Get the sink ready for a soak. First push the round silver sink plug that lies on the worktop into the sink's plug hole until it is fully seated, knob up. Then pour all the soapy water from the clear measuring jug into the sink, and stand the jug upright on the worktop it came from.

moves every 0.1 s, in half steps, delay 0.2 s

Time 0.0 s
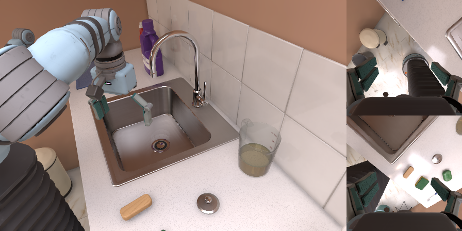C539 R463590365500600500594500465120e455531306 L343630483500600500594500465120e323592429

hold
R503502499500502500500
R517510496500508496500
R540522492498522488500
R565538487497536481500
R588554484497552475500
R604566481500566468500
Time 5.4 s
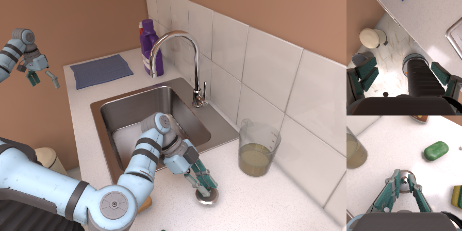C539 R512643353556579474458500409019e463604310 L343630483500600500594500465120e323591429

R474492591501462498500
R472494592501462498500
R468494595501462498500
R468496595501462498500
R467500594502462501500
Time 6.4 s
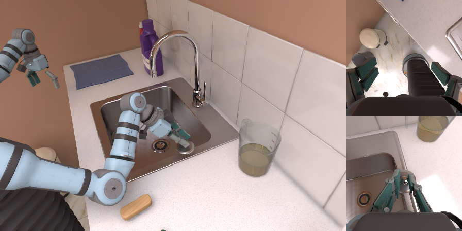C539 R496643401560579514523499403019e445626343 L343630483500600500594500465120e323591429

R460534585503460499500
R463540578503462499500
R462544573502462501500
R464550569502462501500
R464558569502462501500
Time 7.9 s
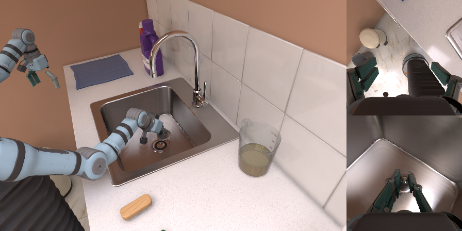C539 R474675447531579553587500450019e428628363 L343630483500600500594500465120e323591429

hold
hold
R495508502
R487518506
R478532511
R473544513
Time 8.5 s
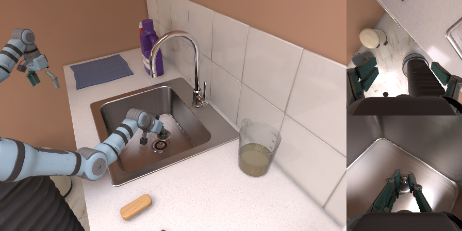C539 R474677447531579553587500450019e428628363 L343630483500600500594500465120e323591429

R477552510
R485552505
R493542501
R498528499
R501512498
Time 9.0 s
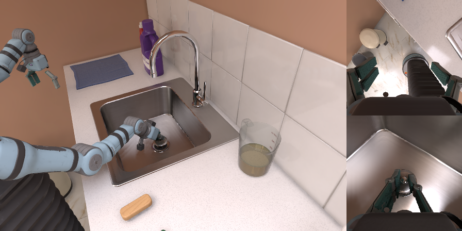C539 R469689450531579553587500450019e424627368 L343630483500600500594500465120e323591429

hold
hold
hold
hold
R500504500
R498510499
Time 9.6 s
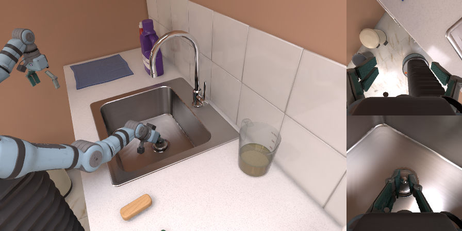C539 R469692449531579553587500450019e425626369 L343630483500600500594500465120e323591429

R497510501
R498510499
R499510497
R498512495
R496516494
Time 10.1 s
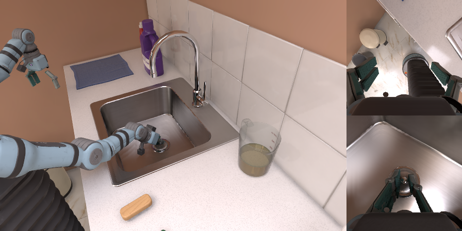C539 R469694450531578554587500450019e425625370 L343630483500600500594500465120e323591429

R496522494
R495526491
R502502501497500501500
R502500501
hold
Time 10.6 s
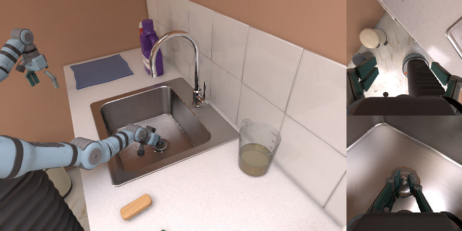C539 R468694449531578555587500450019e425625370 L343630482500600500594500465120e323591429

hold
hold
hold
R498500499497500501513
hold
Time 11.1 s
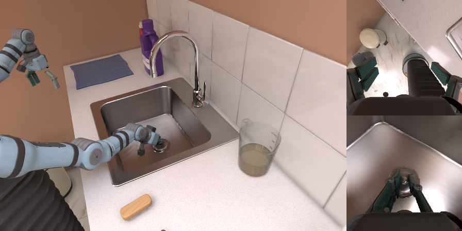C539 R469694450531578554587500450019e425625370 L343630483500600500594500465120e323591429

hold
R498500499
R498498499
R500490500
R502478501
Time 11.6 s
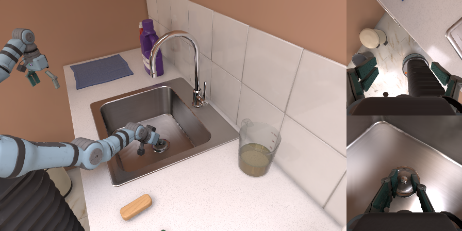C539 R468694449531579553587500450032e425625370 L343630483500600500594500465120e323591429

R503464499
R506454496
R519456490
R529466488
R528478490
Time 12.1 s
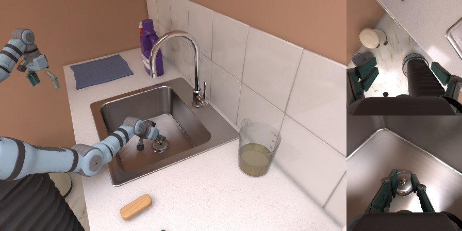C539 R470685448531579553587500450032e425628365 L343630483500600500594500465120e323591429

R520486493
R510494497
hold
hold
R509490493501502498500
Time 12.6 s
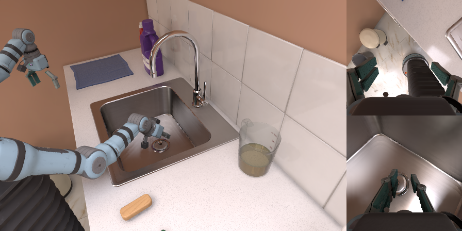C539 R475682447531579553587500450032e428628364 L343630483500600500594500465120e323591429

R524480484504506495500
R544466470506512491500
R559454461507518488500
R566446453509524484500
R570440448512528481500
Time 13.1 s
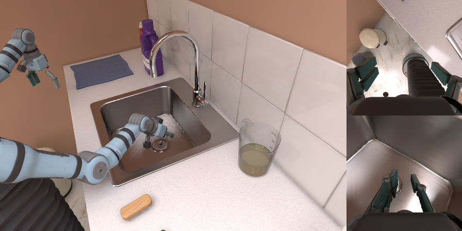C539 R483675441540575553582497443032e431630358 L343630483500600500594500465120e323591429

R574436445513532479500
R574436444513534479500
R574438444513536477500
R572440443513536477500
R571438440516536476500
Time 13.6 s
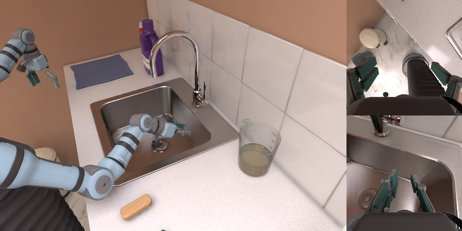C539 R501659427565560546562492422032e436632348 L343630483500600500594500465120e323591429

R569440439516534476500
R570440438513532477500
R570440438513532477500
R568444439513528477500
R562450443511524478500
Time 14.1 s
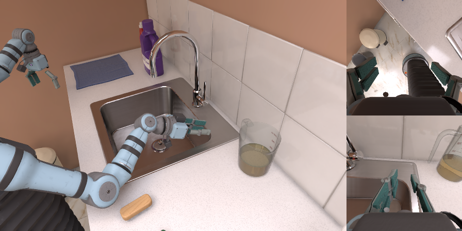C539 R520643411586540530536494407032e442629341 L343630483500600500594500465120e323591429

R546462456509516484500
R531476471504510489500
R515488484502506494500
R504494495
R500498500
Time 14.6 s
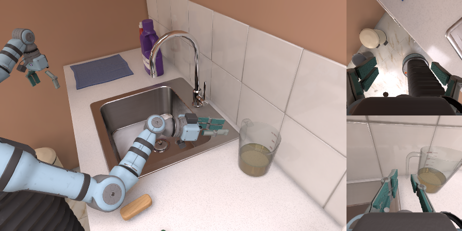C539 R531634401594528521523497403032e447626337 L343630483500600500594500465120e323591429

hold
R503500499
R516502498500502500500
R533506498500504500500
R554512504
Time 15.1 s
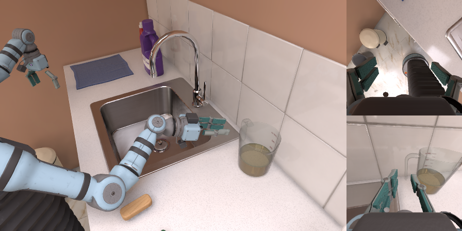C539 R532634401594527520522497403032e447626338 L343630483500600500594500465120e323591429

R567518510
R562518512
R548514510
R536510508
R527508507
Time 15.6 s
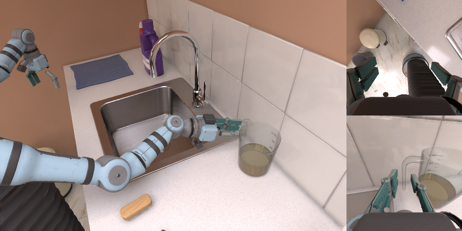C539 R547638403594527519521496402032e451618349 L343630483500600500594500465120e323592429

R516504504
R506502502
hold
hold
R500500500500500500468
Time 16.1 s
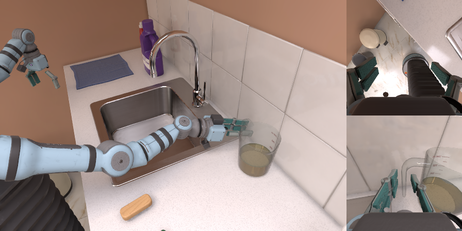C539 R551639404594527519521497402032e452613354 L343630483500600500594500465120e323591429

hold
hold
hold
hold
hold
R498498499
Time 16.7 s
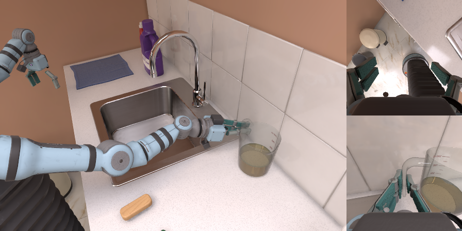C539 R551639404594527519521497402009e452613354 L343630483500600500594500465120e323591429

R498490499
R500480500
R500466500498500499500
R496458499
R496458499
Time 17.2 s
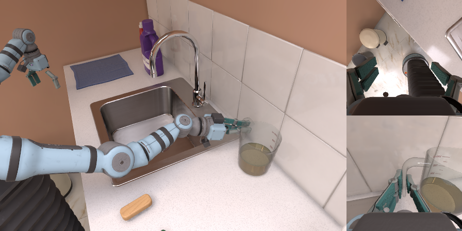C539 R552637404594528519521498402009e453613353 L344630483500600500594500465120e323591429

R496468499
R498480499
hold
hold
R498496499494500498500
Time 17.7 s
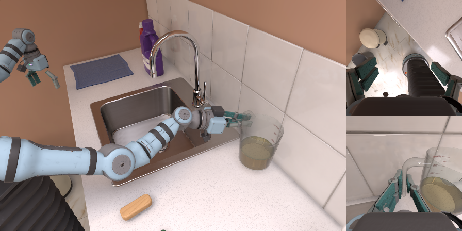C539 R552631404594528519521498402009e453613351 L344630483500600500594500465120e323591429

hold
hold
hold
hold
R496494499
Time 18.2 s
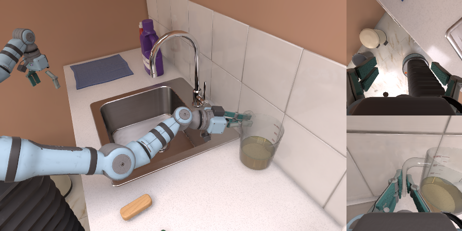C539 R552631404594528519521497402009e453613351 L344630483500600500594500465120e323591429

R494494498
hold
hold
R498496499494500498500
hold
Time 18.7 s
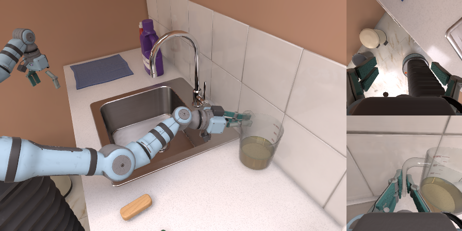C539 R551631404594528519521497402009e453614351 L344630483500600500594500465120e323591429

R494494500496498499500
R487494499498496499500
R477496499496492499500
R463496500496486499500
R445496504496478499500
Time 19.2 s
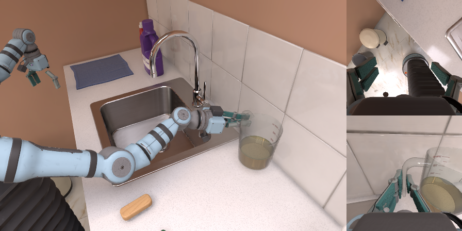C539 R549631404594528522524496403009e453616348 L344630483500600500594500465120e323591429

R425494509497470497500
R412494516497466497500
R405496522496464499500
R403496526496464499500
R402496530496464499500
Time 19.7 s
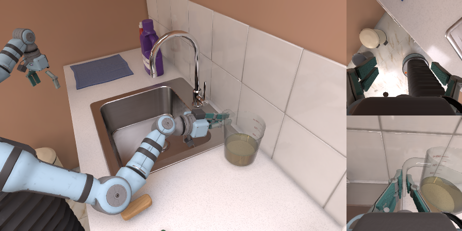C539 R530630407585528545547496412009e452623329 L344630483500600500594500465120e323591429

R403496532499464497500
R402494536499464497500
R404494535496466499500
R403496537496466499500
R402496536499466497500
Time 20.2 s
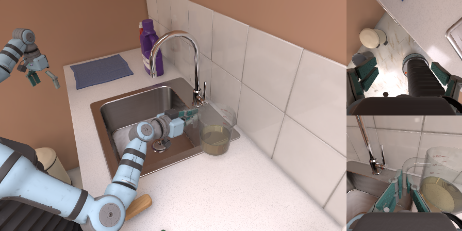C539 R504630416568528568572496430009e449625320 L344630483500600500594500465120e323591429

R402496536499466497500
R402496534499466497500
R403498532499466497500
R401500532498466499500
R401498532498466499500
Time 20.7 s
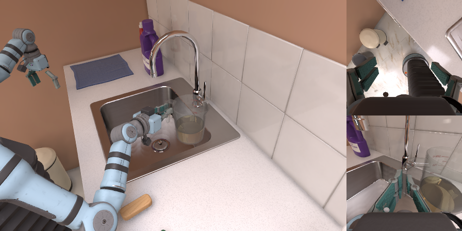C539 R479630425545528585589496454009e443631320 L343630483500600500594500465120e323591429

R400498529499466497500
R401496527500468500500
R404492530502472505500
R409482535504482512500
R411474540503490520500
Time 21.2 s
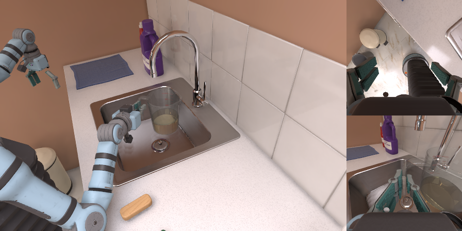C539 R453630434519528594598499480009e432638325 L343630483500600500594500465120e323591429

R411470544504494527500
R418474545507496531500
R429480538506498533500
R442486531506500533500
R454492525506500533500
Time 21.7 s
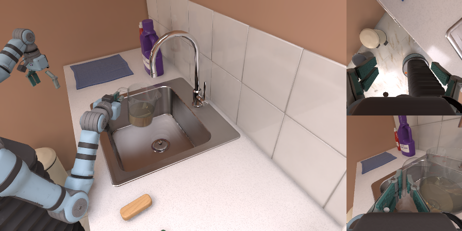C539 R432625445508528596595526484009e413643342 L343630483500600500594500465120e323591429

R468498520506500533500
R479500515506500533500
R489504511506500533500
R501506503504500532500
R512504498504502532500
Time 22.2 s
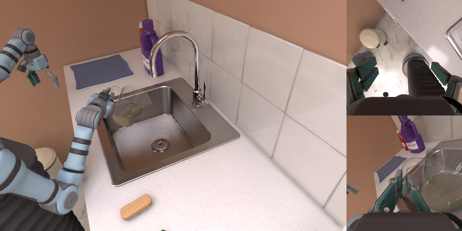C539 R425626450499524597581557487009e407643346 L343630483500600500594500465120e323591429

R519504497505502530500
R521502496505502526500
R519500495503502520500
R517498496502500516500
R514496497503500514500
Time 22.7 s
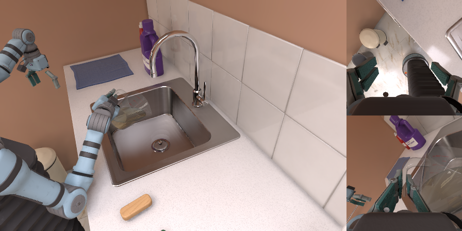C539 R429627450494519598562577489009e415642342 L343630483500600500594500465120e323591429

R512494496504502512500
R512494496503502510500
R512496496504502510500
R515496495504502512500
R515496495501502513500
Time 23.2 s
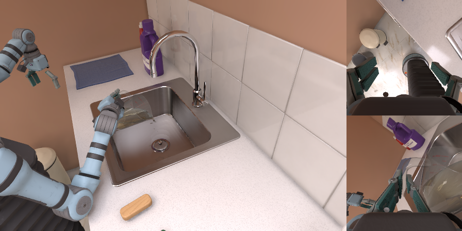C539 R433627450491515598552585491009e420641340 L343630483500600500594500465120e323591429

R515496495502500512500
R514496497504500512500
R515498495502500512500
R517498496501502513500
R517498496501502513500
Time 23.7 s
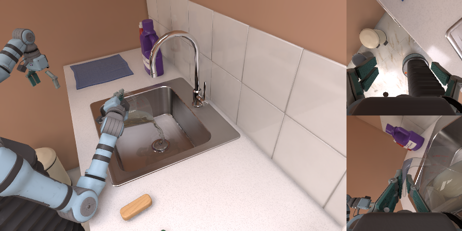C539 R437627449490512599540592493009e425640338 L343630483500600500594500465120e323591429

R517498496503500514500
R517498496504500512500
R517500496502502512500
R517500496501502513500
R519498497501500513500
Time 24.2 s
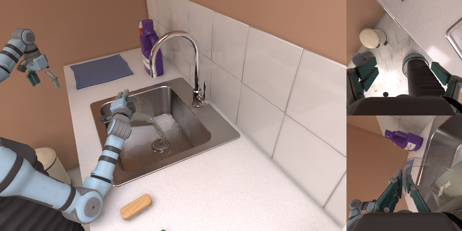C539 R441627448489508599527596495009e429639336 L343630483500600500594500465120e323591429

R519498497501500513500
R519498497501500513500
R521500496503502514500
R521498496503502514500
R519498497501502513500
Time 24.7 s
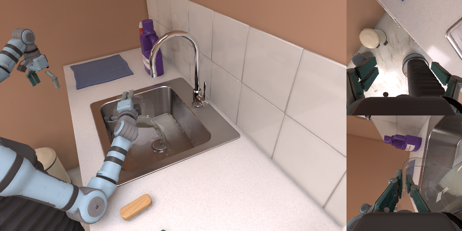C539 R447627447487505599514599497008e433637335 L343630483500600500594500465120e323591429

R521498496501500513500
R524498494504500517500
R530496495503500519500
R536496495504502523500
R541496495504502527500
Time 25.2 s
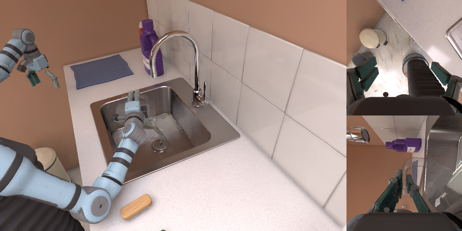C539 R453626446487500599498600500008e437635334 L343630483500600500594500465120e323591429

R548498493504502532500
R551498492504500532500
R548500493503502529500
R537500493503502525500
R521500496502502516500
